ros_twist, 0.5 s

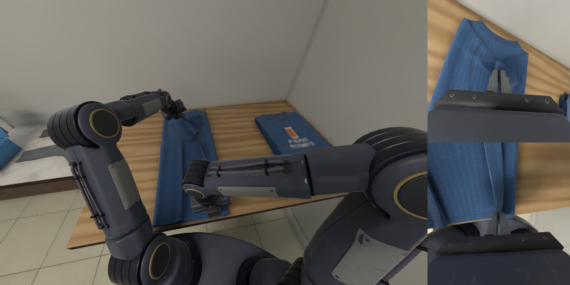R 227 38 41, 6 -17 -98, 35 -92 18, 5. L 669 309 89, 64 -3 -77, 44 -81 40, 5. Base. Head 10 46. Camera 52 15 555, 68 12 -72, 17 -99 0

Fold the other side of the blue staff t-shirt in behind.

right_twist: {linear: {x: -0.004, y: 0.013, z: -0.020}, angular: {x: -0.04, y: -0.02, z: 0.00}}
right_gripper: {position: 0.000}
left_twist: {linear: {x: -0.013, y: 0.037, z: -0.064}, angular: {x: -0.08, y: -0.03, z: 0.14}}
left_gripper: {position: 0.006}
cmd_vel: {linear: {x: 0.000, y: 0.000}, angular: {z: 0.000}}
head: {pan: 0.00, tilt: 0.00}
